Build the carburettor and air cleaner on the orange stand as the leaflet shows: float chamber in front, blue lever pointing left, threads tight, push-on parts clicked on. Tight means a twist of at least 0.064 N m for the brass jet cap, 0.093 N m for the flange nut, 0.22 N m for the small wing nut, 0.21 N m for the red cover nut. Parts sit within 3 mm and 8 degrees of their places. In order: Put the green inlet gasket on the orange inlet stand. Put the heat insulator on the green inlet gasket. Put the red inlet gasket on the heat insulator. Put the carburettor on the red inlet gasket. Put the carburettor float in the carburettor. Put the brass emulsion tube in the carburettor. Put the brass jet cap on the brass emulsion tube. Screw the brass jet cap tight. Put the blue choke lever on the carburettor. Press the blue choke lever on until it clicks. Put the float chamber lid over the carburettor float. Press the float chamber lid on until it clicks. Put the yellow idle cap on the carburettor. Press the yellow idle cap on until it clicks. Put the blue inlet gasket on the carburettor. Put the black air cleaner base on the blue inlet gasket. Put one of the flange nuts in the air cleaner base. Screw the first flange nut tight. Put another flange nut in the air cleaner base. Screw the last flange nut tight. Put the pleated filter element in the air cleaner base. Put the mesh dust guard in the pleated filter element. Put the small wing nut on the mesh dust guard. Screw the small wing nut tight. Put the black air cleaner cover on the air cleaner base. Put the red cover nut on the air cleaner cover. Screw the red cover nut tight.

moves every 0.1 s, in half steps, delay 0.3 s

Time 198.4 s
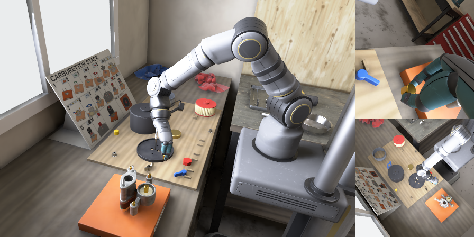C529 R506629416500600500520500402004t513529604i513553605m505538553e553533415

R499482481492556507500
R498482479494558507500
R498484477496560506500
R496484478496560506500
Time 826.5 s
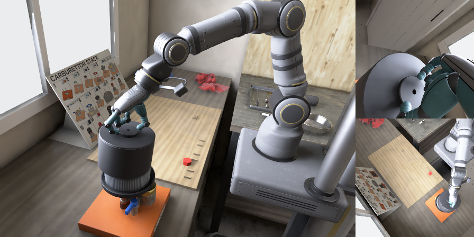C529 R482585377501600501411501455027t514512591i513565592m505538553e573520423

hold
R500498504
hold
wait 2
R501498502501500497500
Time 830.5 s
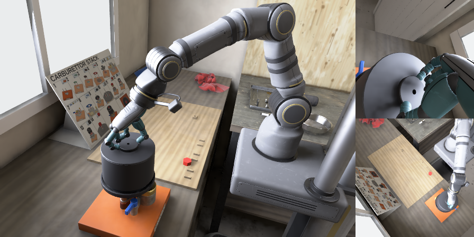C529 R482595377509599510411512456027t514512591i513565592m505538553e567523422

R499512503
hold
hold
R501500502
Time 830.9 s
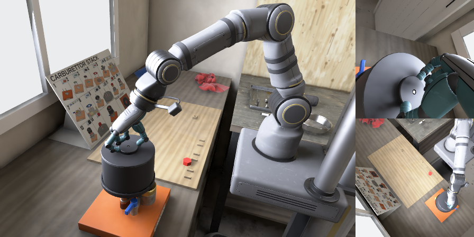C529 R482597377509599510411512456027t514512591i513565592m505538553e566523422

hold
hold
R501500502
R499502503t499503499i500495499
Rt500501500i500498500
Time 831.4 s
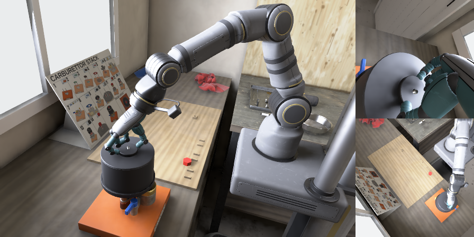C529 R482598377509599510411512456027t513513591i513566592m505538553e566523422

Rt500499500i500501500
Rt500499500i500502500
Rt499498500i500503500
Rt500497501i500503500
R501500502i500504501
Ri500504502
Rt500499501
R501496502i499504502
R499488503
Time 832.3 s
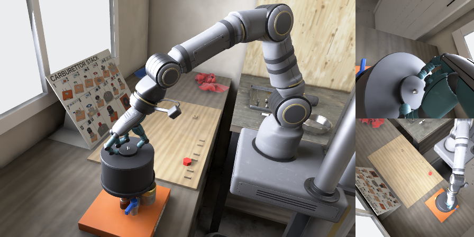C529 R482598377509599509411512456032t513509592i513568591m505538553e566523422

R499474503i499504501
R499460503
R501458502i500499500m500499504
R501466502t500500499i500498499m500500505
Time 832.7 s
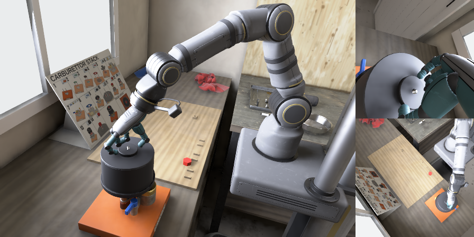C529 R482597377509599509411512456034t513508593i513572593m505538553e566523422

Rm500500505
Rm500500505
R501496502m500499504
Rm500499503
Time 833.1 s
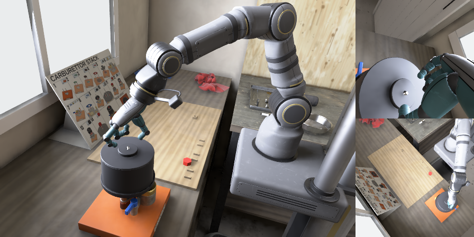C529 R482592378509599510411512456034t513508592i512571593m505537557e567522422

hold
Rm500500501
hold
Rt500498503i501502504m500500504
Rt501494509i502508510m499503519
Rt501487511i504514511m499523536
Rt502484508i504512508m500544538
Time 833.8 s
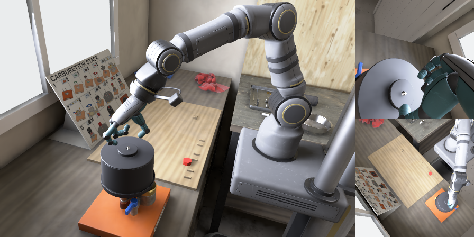C529 R482591378509599510411512456033t513508592i512571592m505537562e568522422

Rt500488503i505508502m501548523
Rt499494500i504504500m501531506
Rt498497500m501516500
hold
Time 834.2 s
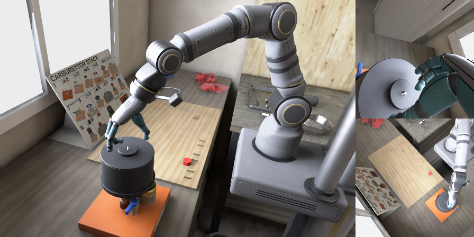C529 R482591378509599510411512456070t515493604i516587605m504565603e568522422

hold
R501480502500490500500t500503501i501497501m500497500
R504462505498482501500t500509502i500491501m500490500
R510440513498470501500t500513501i500488500m500489499
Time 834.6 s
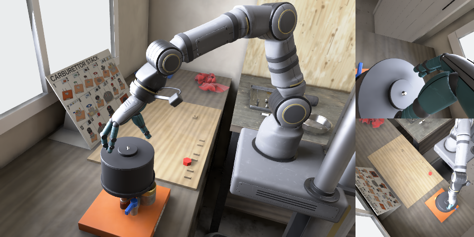C529 R482591378509599510411512456081t513489603i519588605m505589605e568522422

R519432527496462501500t500512500m500489500
R539450549496452501500t500510499m500488500
R556478571494446502500t500511500i500495499m500488500
R570522586494438502500t500507500m500495500
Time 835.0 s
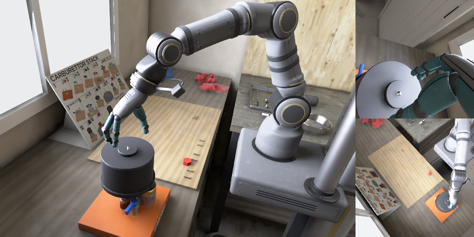C529 R483586378508599510416512447066t513499605i519576607m505579605e569522423

R575554593494434502500t500506500i500495500m500495500
R575578593494430502500i500495500
R572590592494430500500t499500500i500499500m500499500
R572596592494428500500t500505500i500497500m500498500
